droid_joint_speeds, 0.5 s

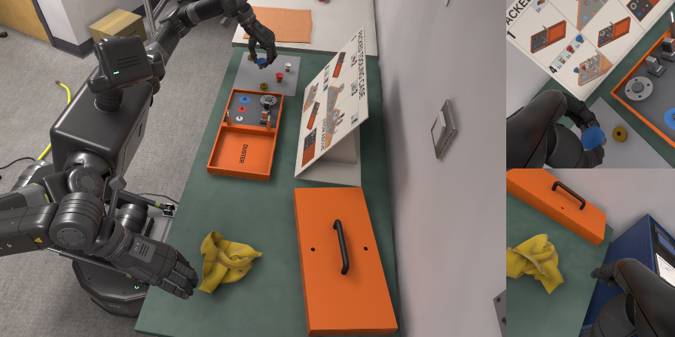R joints 61 127 -17 122 119 -62 18, 388 -404 150, 0 0 -100, 100 0 0, 96, tips 15 -12 123, 21 106 124, 4 106 125, -13 107 122, -28 104 102. L joints 111 91 -59 112 97 -83 8, 461 420 103, 0 1 -100, -97 26 0, 21, tips 15 -28 124, 23 -64 125, 6 -64 125, -10 -43 56, -22 -42 51. Torso joints 82. Base. Camera 614 -693 862, -10 64 -77, 99 16 0

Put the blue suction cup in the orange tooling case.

[0.00, 0.00, 0.00, 0.00, 0.00, 0.00, 0.00, 0.00, 0.000, 0.000, 0.000, 0.000, 0.000, 0.000, 0.000, 0.000, 0.000, 0.000, 0.000, 0.000, 0.000, 0.000, 0.000, -0.03, -0.09, 0.10, 0.62, -0.08, -0.01, 0.71, 0.94, 0.000, 0.000, 0.000, 0.000, 0.000, 0.000, 0.000, 0.000, 0.000, 0.000, 0.000, 0.000, 0.000, 0.000, 0.000, 0.000, 0.000, 0.000, 0.000]
